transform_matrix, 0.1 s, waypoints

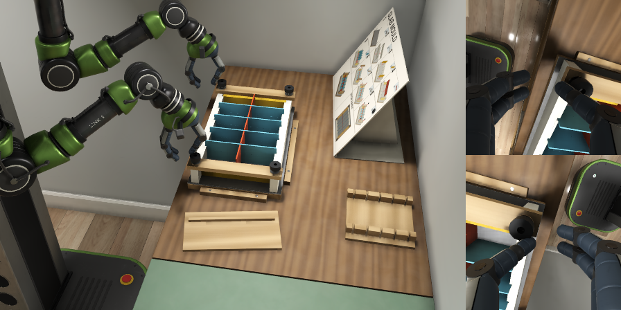R 430 49 963, 4 2 -100, -94 -33 -5, 25, tips 0 -18 144, 12 25 147, -12 24 147. L 413 382 963, 5 1 -100, 98 19 5, 30, tips 0 23 145, 12 -24 146, -12 -25 146. Base. Camera 730 -963 1833, -13 75 -64, 99 17 0
right matrix: 0.332 -0.942 0.043 0.430 -0.943 -0.332 0.022 0.049 -0.006 -0.048 -0.999 0.963; gripper: 0.025; thumb: 0.000 -0.018 0.144; index: 0.012 0.025 0.147; middle: -0.012 0.024 0.147
left matrix: -0.194 0.980 0.052 0.413 0.981 0.194 0.010 0.382 -0.001 0.053 -0.999 0.963; gripper: 0.030; thumb: 0.000 0.023 0.145; index: 0.012 -0.024 0.146; middle: -0.012 -0.025 0.146
base: 0.000 0.000 0.000

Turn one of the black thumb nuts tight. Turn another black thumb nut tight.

right matrix: 0.329 -0.943 0.051 0.449 -0.944 -0.329 0.020 0.033 -0.002 -0.055 -0.998 0.962; gripper: 0.036; thumb: 0.000 -0.029 0.146
left matrix: -0.191 0.980 0.051 0.430 0.982 0.191 0.013 0.404 0.003 0.053 -0.999 0.962; gripper: 0.034; thumb: 0.000 0.026 0.145; index: 0.012 -0.024 0.147; middle: -0.012 -0.024 0.146
